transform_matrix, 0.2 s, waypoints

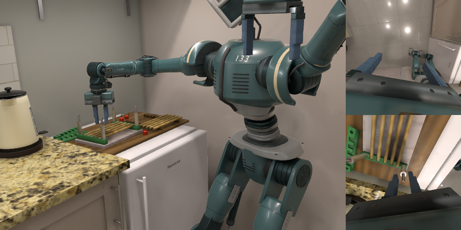R 422 -431 125, 0 0 -100, -79 61 0, 27. L 389 412 454, 0 0 -100, 0 -100 0, 110. Base. Camera 960 920 535, -53 -81 -27, -83 56 -4
right matrix: -0.611 -0.791 0.001 0.422 -0.791 0.611 0.000 -0.431 -0.001 -0.001 -1.000 0.125; gripper: 0.027
left matrix: 1.000 0.000 0.000 0.389 0.000 -1.000 0.000 0.412 0.000 0.000 -1.000 0.454; gripper: 0.110
base: 0.000 0.000 0.000

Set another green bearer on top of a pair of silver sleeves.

right matrix: -0.569 -0.822 -0.012 0.425 -0.822 0.569 -0.011 -0.442 0.016 0.004 -1.000 0.163; gripper: 0.037
